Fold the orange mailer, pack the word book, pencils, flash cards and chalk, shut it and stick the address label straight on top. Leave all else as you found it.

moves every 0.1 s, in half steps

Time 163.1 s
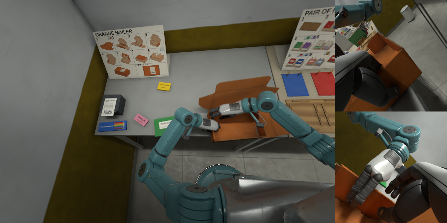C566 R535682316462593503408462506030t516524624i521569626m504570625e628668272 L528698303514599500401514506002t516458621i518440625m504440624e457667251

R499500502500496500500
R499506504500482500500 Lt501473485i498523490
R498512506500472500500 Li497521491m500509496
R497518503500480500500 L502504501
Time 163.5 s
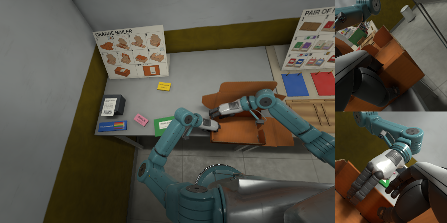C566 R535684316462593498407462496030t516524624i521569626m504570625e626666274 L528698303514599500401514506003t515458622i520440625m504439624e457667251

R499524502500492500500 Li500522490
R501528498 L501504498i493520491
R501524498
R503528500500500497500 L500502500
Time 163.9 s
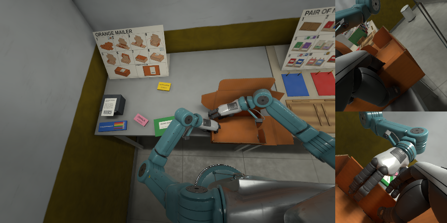C566 R535687316461592497408461492031t516524624i521570625m504570625e625666274 L528699302514599500401514506003t515458622i520440625m504440624e457667251

R504532501i501499500 Lt504473485i499522490
R503532500
R503532500m500499501
Ri500497500m500498501 Li503523490
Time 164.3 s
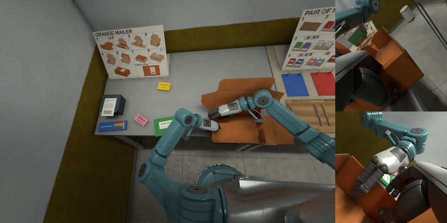C566 R535687316460592498409460492032t516524624i521572625m504570624e625667274 L528699302514599500401514506003t515458622i516441625m504440624e457667251

Ri500496500
Ri500495500 Lt504474486i501522490m500508496
Lt500480490i496515493m500506497
Ri500494500m499498502 L498502499t498487494i496510496m500503498
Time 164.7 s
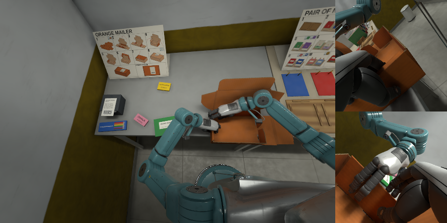C566 R535687316459591498409459492032t516524624i521572626m504570624e625667274 L528699303514599500401514506003t517458622i523441625m504440624e458668251

Ri500493499 Lt499491497i498508497m500502499
Rm499498502 Lt499495498i499507498m500501500
Ri500493499 Lt499497499i499505498
Ri500493499 Lt499498500i499504499m500501500
Ri500492498m500498502 Lt499499500
R506530500498504490500 Li500503499m500500499
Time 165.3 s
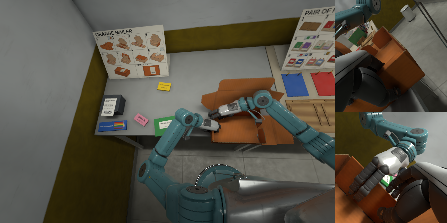C566 R535687316459591498409459492031t516524624i521571626m504569625e625667274 L528699302514599500401514506006t515460623i521439626m504438625e457667251

R505522497498518490500
R507514492497528492500i501492499 Lt500499500
R505504491497526495500
R505494491498520496500i500492499 Lm500500501
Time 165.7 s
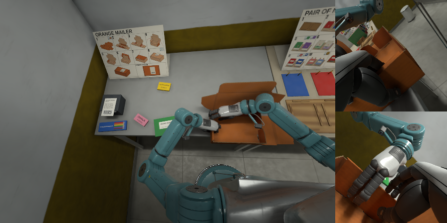C566 R535686315461592503408461506031t516524624i522569625m504571627e628670270 L528699302514599500401514506007t515460623i522439625m504438624e457668251

R508488494 Lt500499500
R510490498 Li499503499
R507498501i500499500m500498499 Li499504499m500501500
R503508500i500505501m500501499
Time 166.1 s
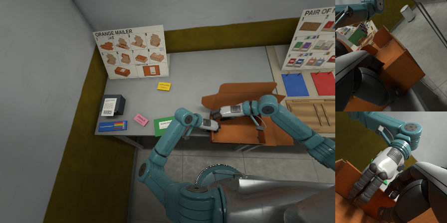C566 R537685314462593504408462510026t516524624i521562624m504568627e630670269 L528699303514599500401514506007t515461623i521439625m504438625e457667251

R500518500i500506501 Lt500498499
R500522500m500502499
R501522498i500503501
R500520500i500502500
